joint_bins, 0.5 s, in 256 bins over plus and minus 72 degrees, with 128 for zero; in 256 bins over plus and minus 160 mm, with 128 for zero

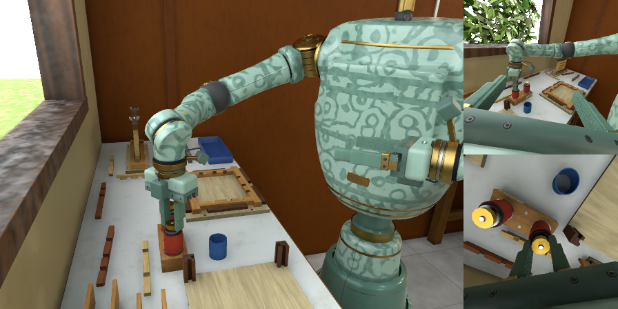R joints 71 27 -70 68 -148 109 168, 569 -211 109, 0 0 -100, -24 97 0, 27. L joints 15 25 -3 128 -106 81 -69, 388 92 326, 19 -98 -7, -98 -19 -9, 110. Torso joints 378. Base. Camera 937 360 527, -64 -68 -36, -73 68 2

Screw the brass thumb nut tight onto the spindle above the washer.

128 128 128 128 128 127 128 87 128 128 128 128 128 128 128 255 128 128 128 128
